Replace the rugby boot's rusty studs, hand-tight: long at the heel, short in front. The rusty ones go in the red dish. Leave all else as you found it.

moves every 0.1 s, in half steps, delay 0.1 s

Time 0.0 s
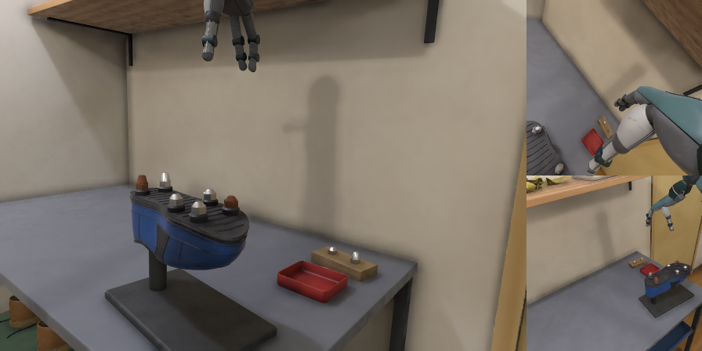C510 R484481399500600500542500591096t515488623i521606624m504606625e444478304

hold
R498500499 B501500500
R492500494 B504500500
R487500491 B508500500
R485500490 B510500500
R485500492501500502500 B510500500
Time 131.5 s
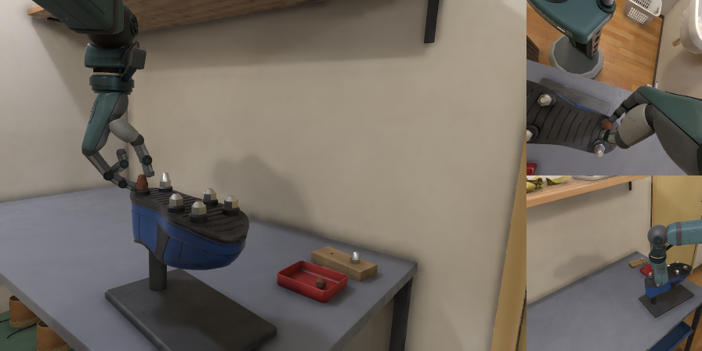C510 R448529397555580525427560467009t515530624i515563625m506544574e442469308

R506502492500432500500t506540479i508462478
R510502491500416500500t505539480i507464479m500500497
R511502493500414500500i507465480m500500497
R511502495500414500500t505536482i507467482m500500497
R510502497500420500500t504532485i506471485m500500497
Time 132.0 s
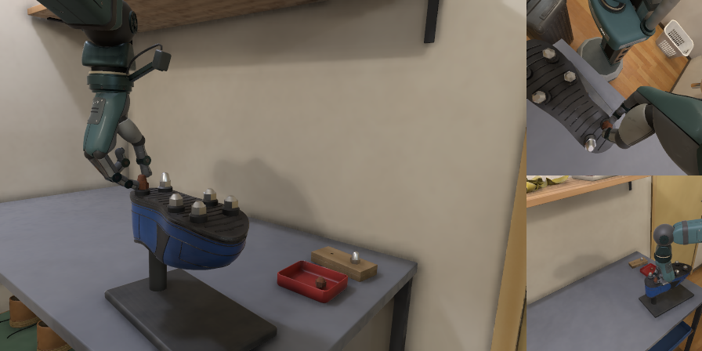C510 R449529396534580550455560434005t515532624i516559624m506544570e443466302

R506504498500448500500t503529488i505474488m500500497
Rt503526489i504477490m500500497
R500504500500496500500t503524491i504479492m500500497
Rt502522492i502481493m500500497
R502504501t502522492i500483493m500501498
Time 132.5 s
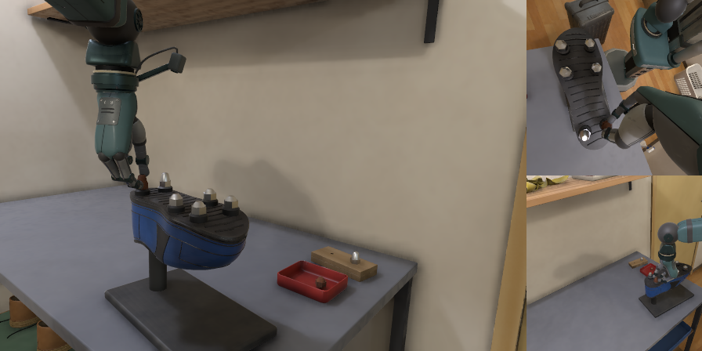C510 R449529396513580559483560422005t516532624i519559625m506544565e443465300

Rt501516495i500488495
R499500502t501506499i502495499m500500501
R501498502502506499500t501499500i503501500
R497498503502536499500t500497500i502503500
R490498503500570500500t501496500i502503500
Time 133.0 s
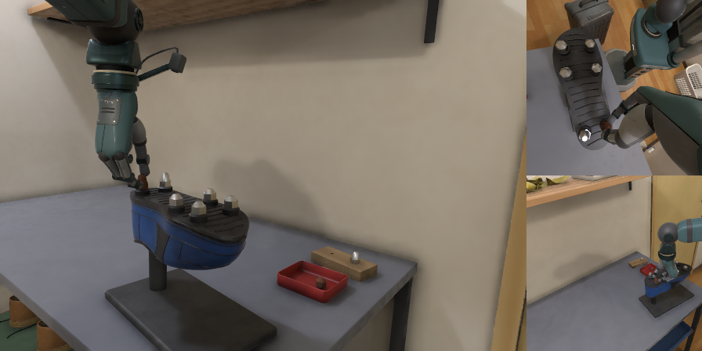C510 R449529396513580559482560422007t515530624i518560625m506545564e443465300

R489500505500588500500t500497500
R489500507500592500500t500498500i500501500m500499502
R492500510500594500500i498502500m500499505
R493500512500596500500t499500500i497502500m500500506
R495500514500598500500i497502500m500500506
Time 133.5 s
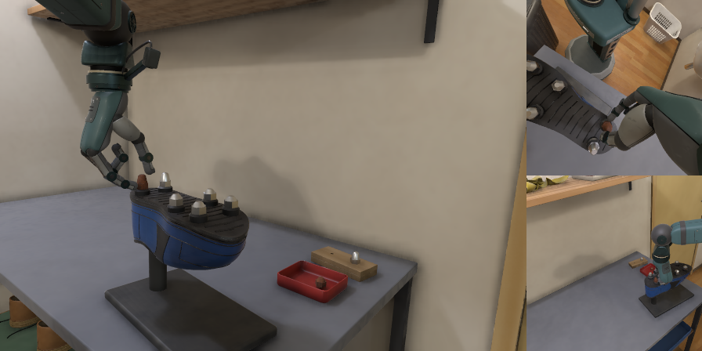C510 R448528396549580534435560454012t516527624i519563625m506543567e442468306

R497500513500598500500m500500504
R502500514500600500500
R504500514502600499500i499501500m500500502
R507502512502602499500
R508502508500596500500
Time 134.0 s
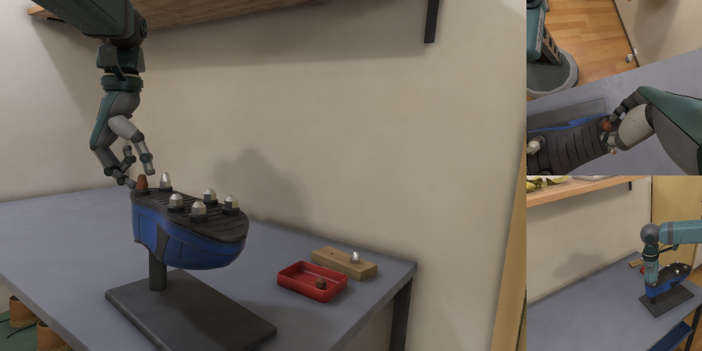C510 R448528398556580478426560529013t515527624i516566625m506543573e443473316

R505502505500562500500i499500500
R502500501
hold
hold
R500502500500500500500t500505500i500496500
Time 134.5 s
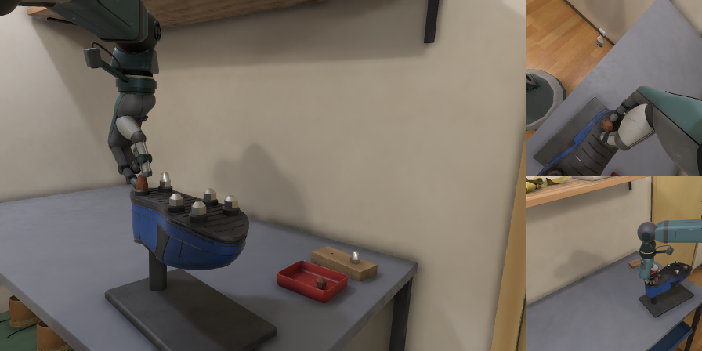C510 R449529399544580459441560554014t515527624i515567625m506543574e444475318

R500504500
Rt500505500i500498500
Rt501506498i501494498
Rm500500499
R501502498500494500500m500500498
R498500494500458500500i501494499
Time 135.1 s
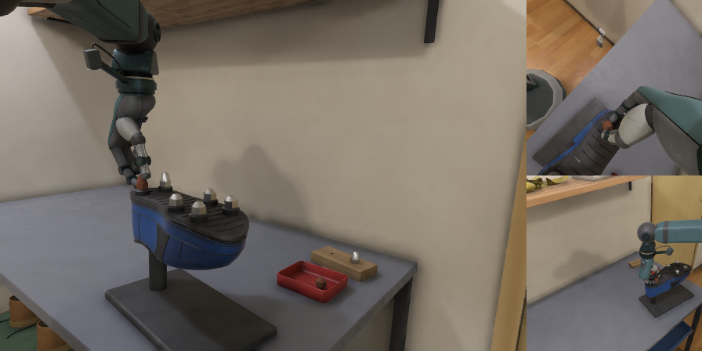C510 R449529399544580459441560554009t515530624i515565625m506543574e444475318

R495500489500420500500
R496500486500402500500m500500499
R498502486500400500500t500506499i501495499
R500502485498400501500
R504502484498400501500t499507499i501494499
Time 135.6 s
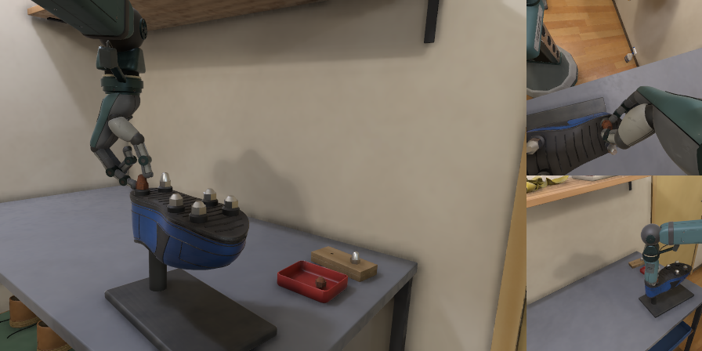C510 R448529398560580495421560508008t517531624i515563625m506543571e442471313

R505502486500402500500t500507498m500500499
R507502488500404500500t500508498i501493498
R510502489498406501500
R510502491498406501500
R512502493500406500500
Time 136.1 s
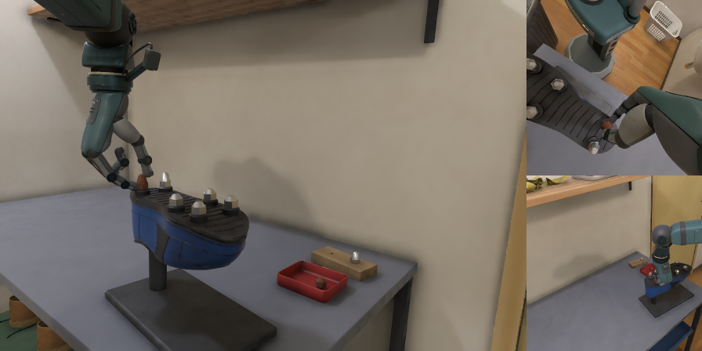C510 R449529397543580543443560444007t516531624i516562625m506543570e442467304

R511502495500414500500t501510497i501493498m500500499
R508502498500446500500t501511497i501492498
Rt501512496i501491497
Rt501513496i501490497
R502502501500500500500t501514496i502489497m500500499
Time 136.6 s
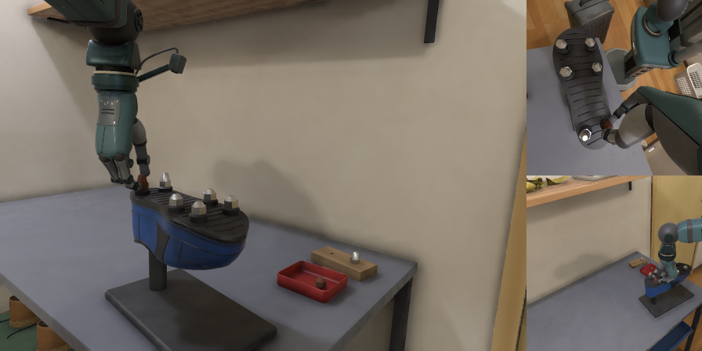C510 R449529396513580559483561422007t516531624i515562625m506543570e443465299

Rt501515495
hold
Rt501512496i501491497
R500498500t500504499i500497499
R500496500500508500500t500499500i500501500
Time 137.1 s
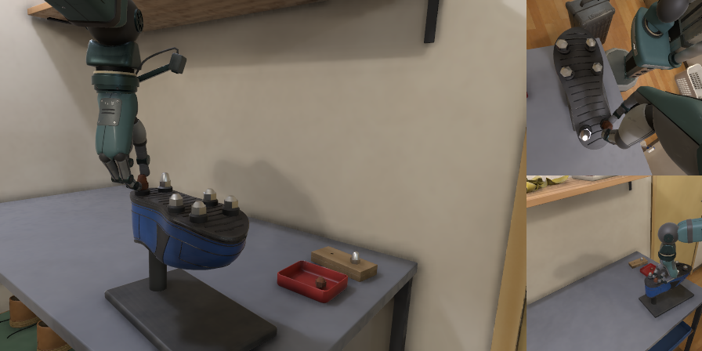C510 R449529396512580559484560422007t516531624i515561625m506544569e443465299

R494496502500544500500t500498500i500502500
R490498503500582500500
R488500507500604500500
R489500511500610500500t500499500i500501500m500500502
R491500513500612500500t500499500i500502500
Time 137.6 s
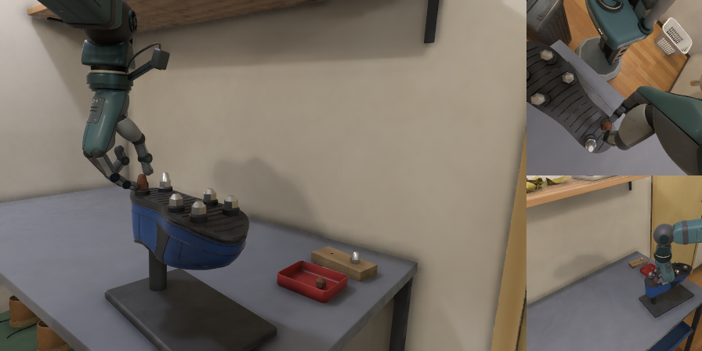C510 R448528396543580542443560444010t516529624i516563625m506543569e442466303

R493500514500612500500m500500502
R498500515500614500500m500500502
R502500516500616500500t500499500m500500502
R506502515500618500500i500501501m500500502
R510502514502612499500m500500502
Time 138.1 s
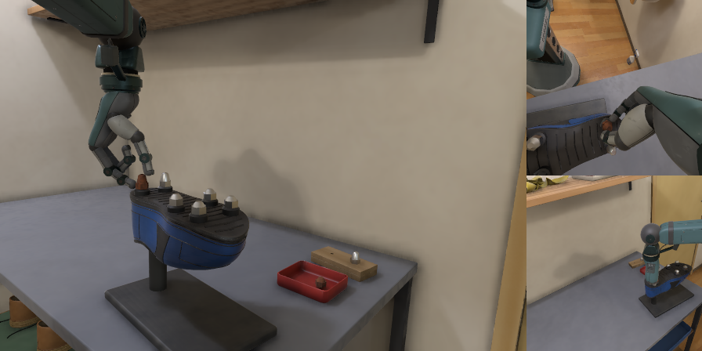C510 R448528398558580485423560520012t515528624i516565625m507543572e442472314

R506502509502572499500
R502500501500528500500
hold
hold
R502500499502520499500t500503501i500494500
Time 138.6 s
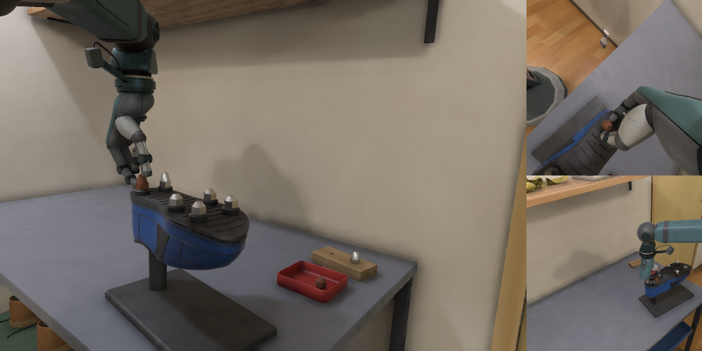C510 R449529399547580461438560550012t515528624i516566626m507543574e444475318

R502498501502538499500
R504500501500530500500t500504500i500498499
R504504499i501494498
Rt500506498i501490497m500500499
R501502498500492500500m500500497
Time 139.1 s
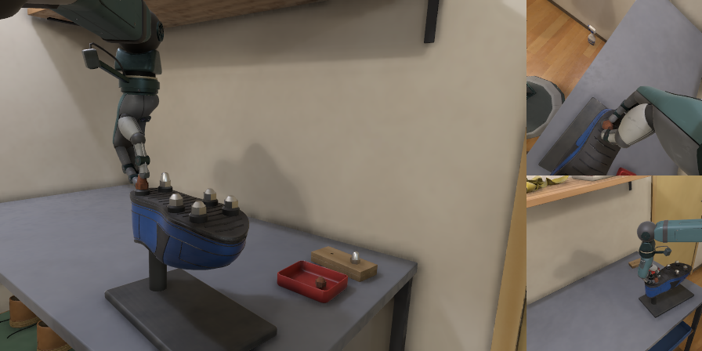C510 R449529399539580454449560561008t515531624i516564626m507543574e444475318

R498502492500456500500i501492498
R495502489500416500500
R494502485500394500500
R498502484500390500500
R500502484500392500500
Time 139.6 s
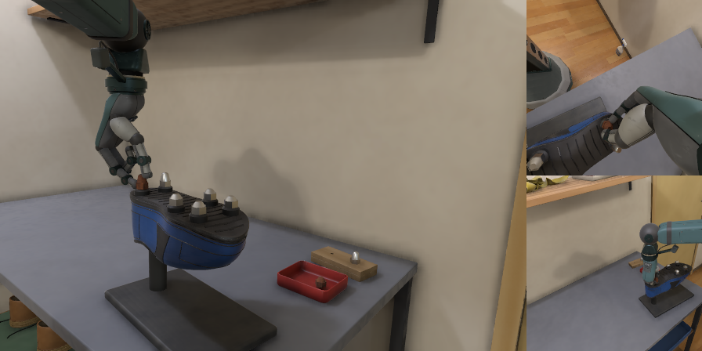C510 R448529398558580484423560523007t516531624i515562625m507543571e443473315

R504502484498392499500
R507502486498394499500
R507500486500396500500
R509502487500398500500
R510502491500400500500
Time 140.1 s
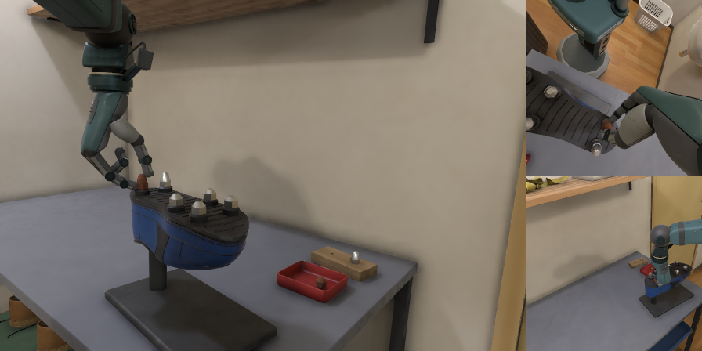C510 R448529396548579538437561452007t515531624i515562625m507543571e442468306

R512500493498402499500m500500499
R513500494498410501500t501508498i501493498
R508500498500442500500t500509498i501492498m500500499
Ri501491498m500500498
Rt501511497i502491497
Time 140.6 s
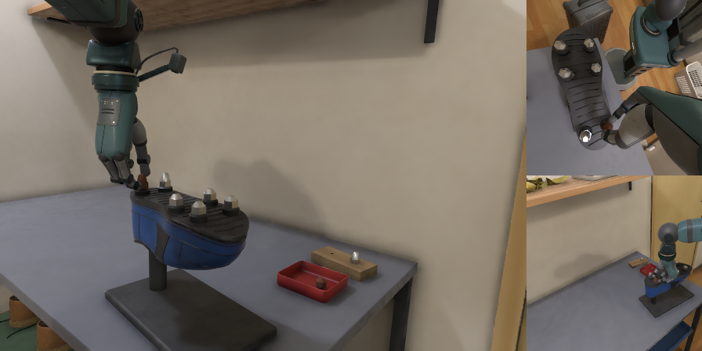C510 R449529396513580559483561422007t515530624i515561625m507544570e443465299

Rt501512497i502489497m500500498
R500500500500500500500t501510498i502491498
R500498500t500503499i500497499m499500500
R500496500500506500500t500499500i500501500m500500501
R496496501500538500500t499497500i499503500
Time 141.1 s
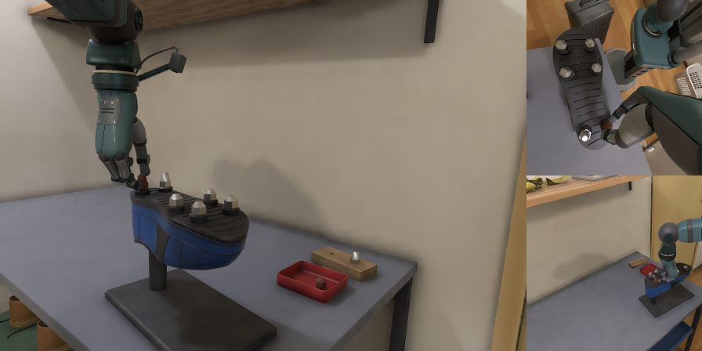C510 R449529396513580559483560422008t516530624i516562626m506544568e443465299

R490498503500572500500t500496500i500503500
R487500506500592500500t500498500
R490500509500596500500i500502500m500500502
R492500510500598500500
R493502512500600500500m500499503
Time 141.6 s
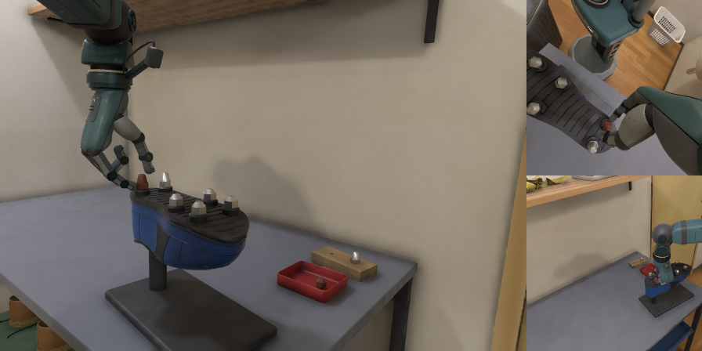C510 R448528396547580537437560451013t515527624i516565626m507544570e442467304

R495500514500602500500m499500502
R498500515500602500500m499500502
R502500514502604499500m500500502
R506500513502606499500m500500502
R509500510500606500500
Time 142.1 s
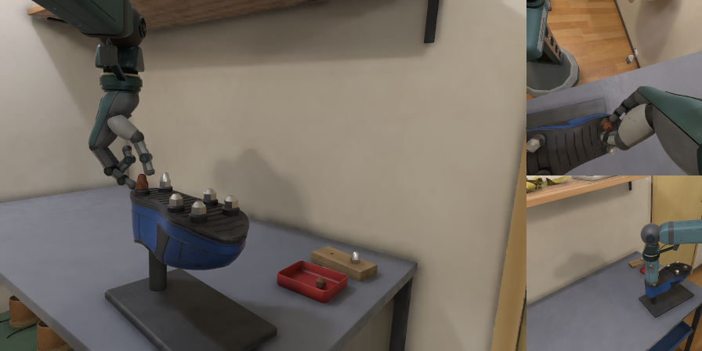C510 R448528398558580485423560521013t515527624i516566626m506543573e442472314

R511502510500600500500
R506502507500566500500
R502502501
hold
hold
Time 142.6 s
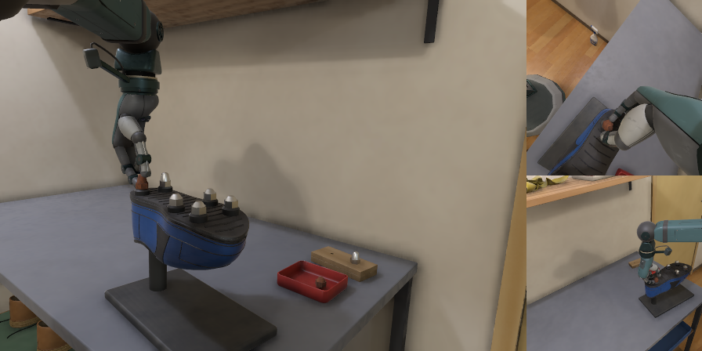C510 R449529399540580455447560560013t515527624i516566626m506543574e444475318

Rt500505500
R500502500
Rt500505500
R499502498500492500500t501506498i501491498m500500499
R497500495500456500500t501507498i501490498m500500498
R494500491500418500500t500509497i501488497m500500497
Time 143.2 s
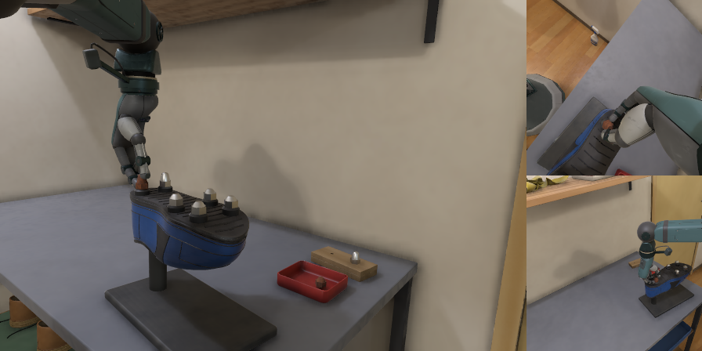C510 R449529399541580456445560558009t516531625i515566626m506543574e444475318

R494500487500398500500t500510497
R496500485500394500500m500500498
R500500485500396500500i502490497
R502500485500396500500t500511497i502490497
R505500486500398500500m500500499
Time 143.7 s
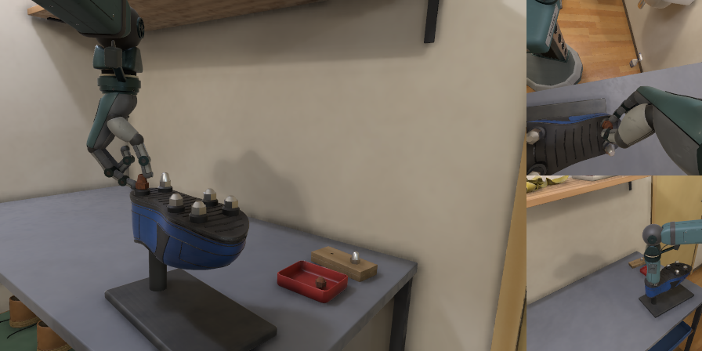C510 R448529398560580502420560498007t516532624i515563625m506543570e442471311

R507500486500400500500t500512497i501489497
R508500490498400499500t501513496m500501498
R510500491498402499500i502489497m500500497
R511500493500404500500m500500497
R511500495500410500500t501514495i502488496m500500497
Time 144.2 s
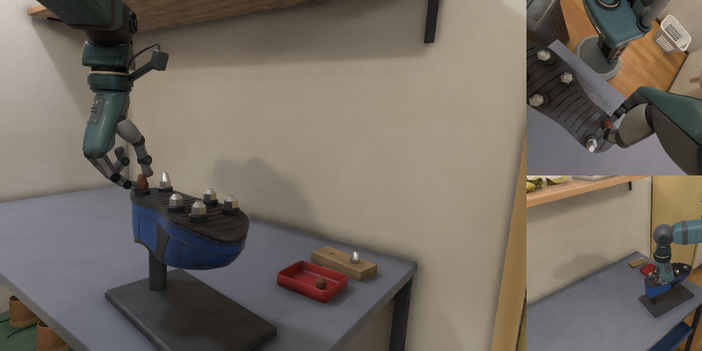C510 R449529396536580549452560436007t516532624i515562625m506544568e443466303

R507500496500442500500t501515495i502487496
R504500499500478500500m500501498
Rt501516495i502487496m500501498
R500500500t501518494i502485495m500501498
Rt501514496i502488496m500500499
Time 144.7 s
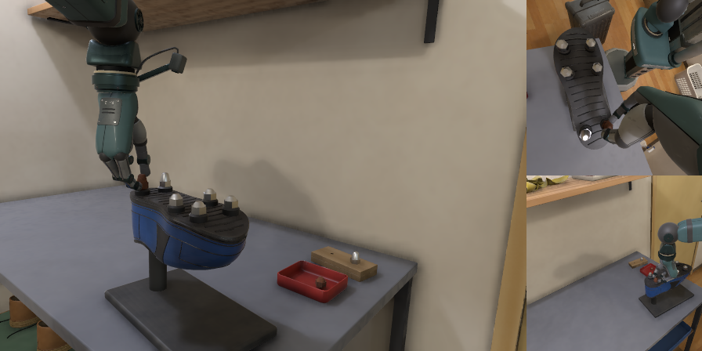C510 R449529396513580559483560422007t516532624i515562625m506545564e443465299

R500498500t500505499i500496499m500500501
R500496500500506500500t500499500i500501500
R496496499500536500500t500497500i500503500
R490496501500570500500
R487498506500590500500
R490500509500594500500t500499500i500501500m500500502
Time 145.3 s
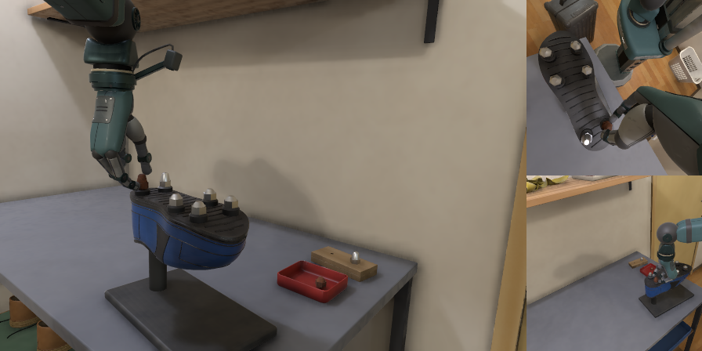C510 R449528396527580554464560429011t516529624i515564625m507545565e443466301

R492502510500596500500i500501500m500499506
R493500512500598500500t499499500m500499506
R495500514500600500500m500501504
R497500513502600499500m500500502
R501500512502600499500m500500502
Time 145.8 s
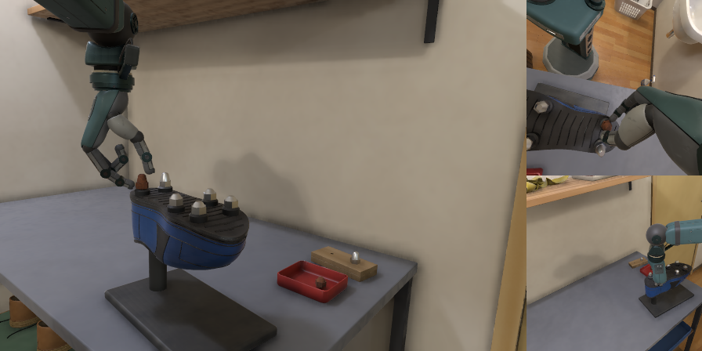C510 R448528397559580514422560481012t515528624i515566625m507544571e442470310

R506500513500602500500
R508502514500604500500m500500502
R509502510500598500500
R505500505502564499500
R502500501502526499500
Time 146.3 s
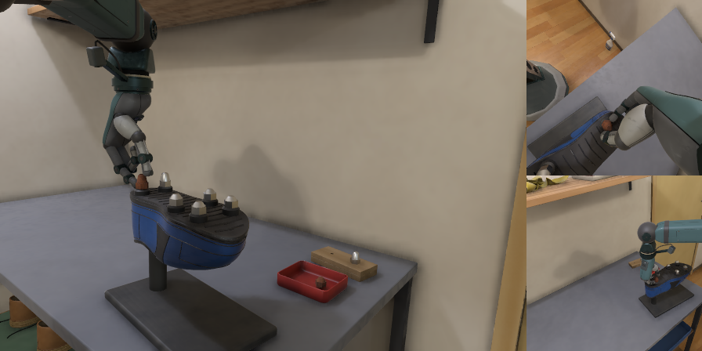C510 R449528399547580462438560550013t515528624i515566625m507544573e444474318

hold
Rm500500501
Rt500505500i500496500
R502502499500502500500
R502504499500506500500i500496500
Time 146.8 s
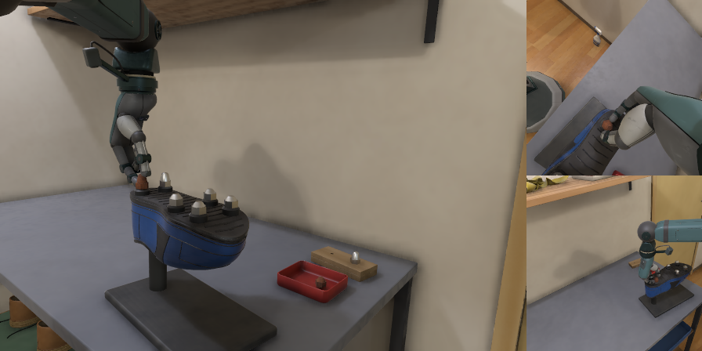C510 R449528399542580458444560557010t515530624i515564625m507544574e444475318

Rt501505498i501494498
R501502498498494501500m500500498
R498502494498458501500t501508498i501493498
R495500489500420500500t500506499i500494499m500500497
R494500485500398500500
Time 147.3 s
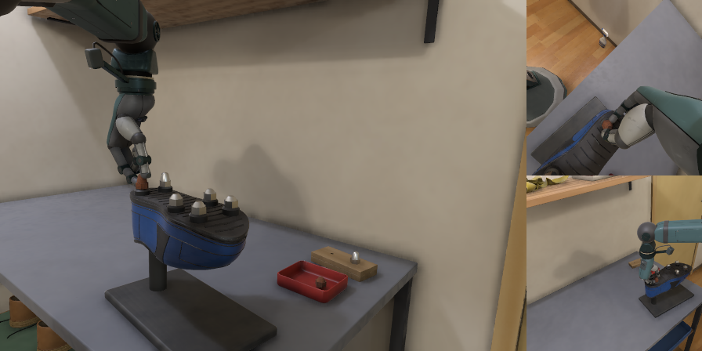C510 R449529399549580465435560546007t516531624i515562625m507544573e444474318

R496500485500394500500t499507498i501493498
R500502485500394500500t500507498
R502502485500396500500
R505500486500400500500
R507500488498400501500t501508498
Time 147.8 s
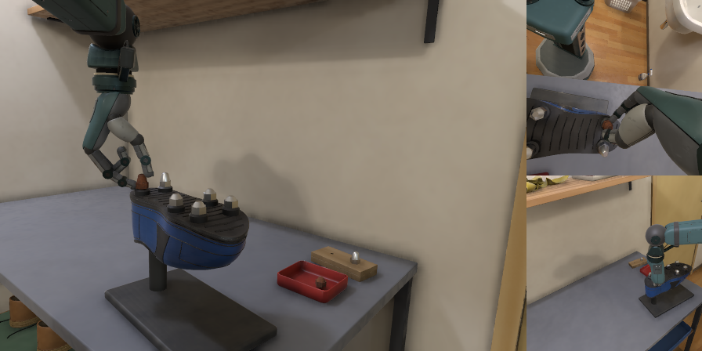C510 R448529397557580519424560476007t515531624i515562625m507544571e442469310

R510500489498402501500i501492498m500500499
R510500491500404500500
R511500493500404500500t501510498i501491498
R511502495500412500500
R507502496500444500500t502512497i502490497m500500499
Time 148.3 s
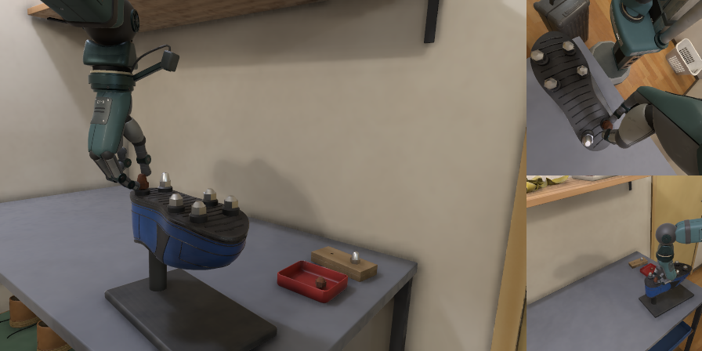C510 R449529396522580556470560426007t515532624i515562625m507544570e443466301

R504502499500478500500t502513496i502489497
Rt502515495i502489496m500500499
Rt502516495i502488496m500500498
Rt501512496i501490497m500500499
R500498500t500504499i500497499
R500496500500506500500t500499500i500501500m500500501
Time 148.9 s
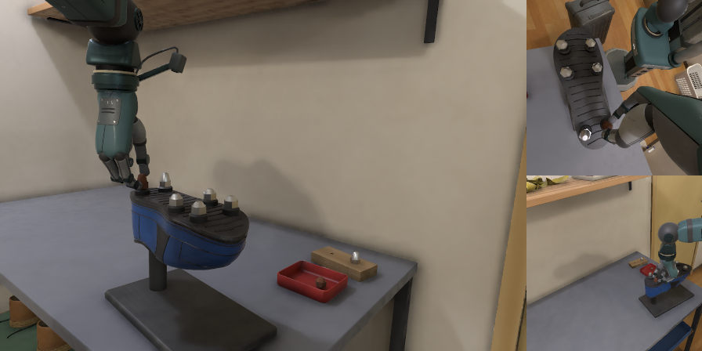C510 R449529396512580559484560422007t515531624i516561625m507544568e443465299

R496496501500538500500t500497500i500503500
R490498503500574500500t500497500i500503500
R487500506500594500500
R488500509500598500500t500498500m500500502
R493498512500600500500i500501500
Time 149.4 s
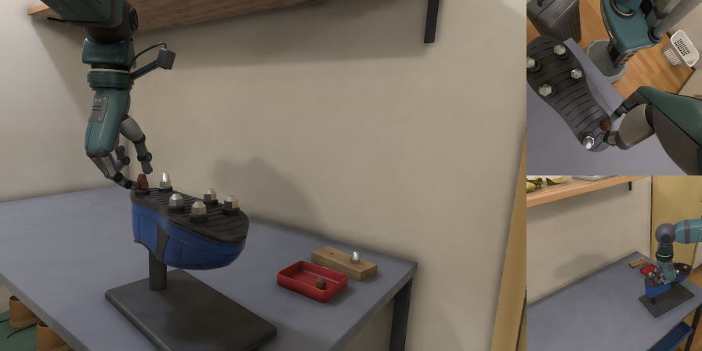C510 R449528396536580548452560436012t515528624i515565625m507544569e442466302

R493500514500602500500m499500502
R495500514500602500500m499500502
R497500513500604500500
R502500514500606500500m500500502
R506500515502608499500
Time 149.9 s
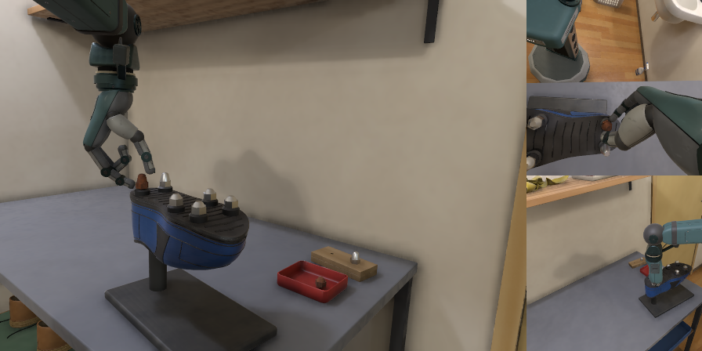C510 R448528398560580500420560499013t515527624i516566625m506544572e442471312

R509502512502608499500
R510502508500602500500
R507502504500566500500
hold
R500498500
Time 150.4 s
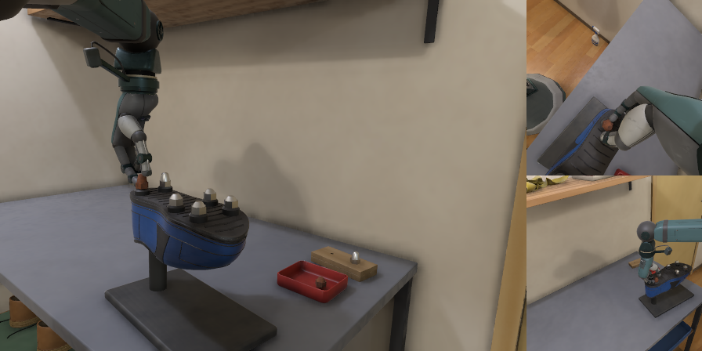C510 R449529399540580454447560560013t515527624i516566625m506544574e444475319

Ri499500500
hold
Rt500505500i500497500
R499502498i500496500
R500504500500502500500t500505500i500496500
